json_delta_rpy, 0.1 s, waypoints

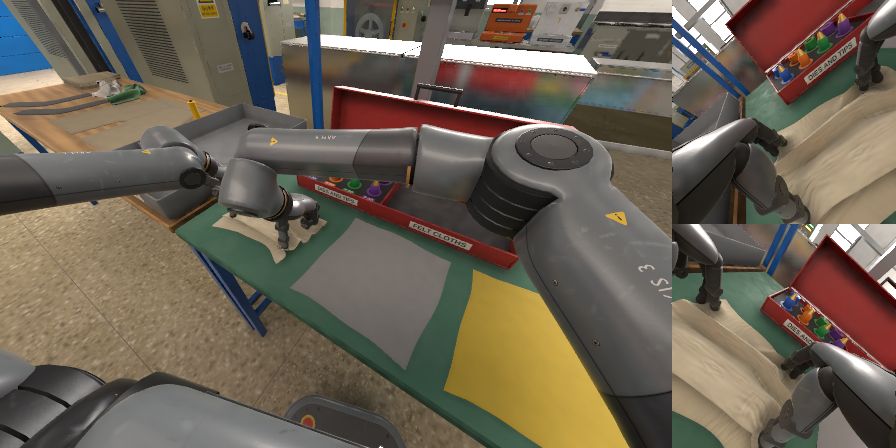R 461 200 19, 0 0 -100, 96 -29 0, 84, tips 17 -3 124, 28 99 125, 6 97 127, -13 41 65. L 526 375 19, 0 0 -100, -96 29 0, 83, tips 17 3 124, 28 -99 126, 6 -94 127, -13 -42 65. Base. Head 14 46. Camera 126 20 418, 68 17 -71, 25 -97 0

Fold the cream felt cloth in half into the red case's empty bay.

{"right": {"position": {"x": 1.7, "y": 0.4, "z": -0.9}, "rotation": {"roll": 0.0, "pitch": -0.1, "yaw": 0.6}, "grip": 1.00, "thumb": {"thumb_x": 0.0, "thumb_y": -10.0, "thumb_z": -3.0}, "index": {"index_x": 1.0, "index_y": 9.0, "index_z": -3.0}, "middle": {"middle_x": 0.0, "middle_y": 21.0, "middle_z": -6.0}, "ring": {"ring_x": -0.2, "ring_y": 0.3, "ring_z": 1.4}}, "left": {"position": {"x": 0.9, "y": -0.3, "z": -2.9}, "rotation": {"roll": 0.0, "pitch": 0.2, "yaw": 0.0}, "grip": 1.00, "thumb": {"thumb_x": -0.1, "thumb_y": 10.9, "thumb_z": -3.1}, "index": {"index_x": 1.0, "index_y": -11.0, "index_z": -4.0}, "middle": {"middle_x": 0.0, "middle_y": -25.0, "middle_z": -7.0}, "ring": {"ring_x": 0.0, "ring_y": 1.6, "ring_z": 1.7}}, "base": {"forward": 0.1, "left": 0.0, "turn_left": 0.0}, "head": {"pan": 0.4, "tilt": -0.3}}
